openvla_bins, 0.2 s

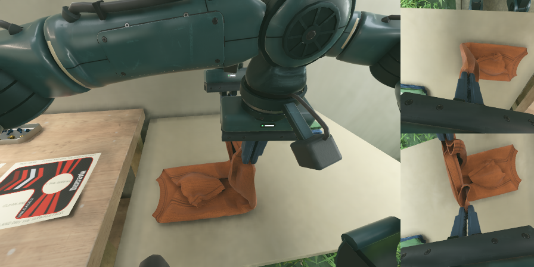R 71 -39 398, 5 91 42, -99 9 -9, 5. L 92 42 285, 7 66 75, -100 2 8, 3. Base. Head -15 36. Camera 392, 0 -81 -59

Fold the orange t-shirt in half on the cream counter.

109 133 129 126 128 124 16 108 133 129 127 125 122 6 128 128 128 128 128
